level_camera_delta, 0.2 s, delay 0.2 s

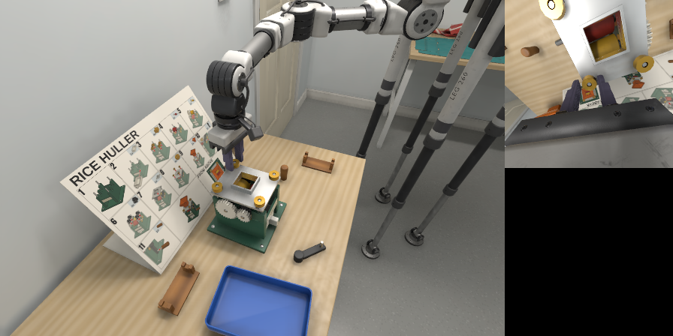R -58 457 499, 0 100 0, -56 0 -83, 32. Base. Camera 614, -2 69 72, 100 2 0

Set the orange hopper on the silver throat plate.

R505454510500506500540 B500500500
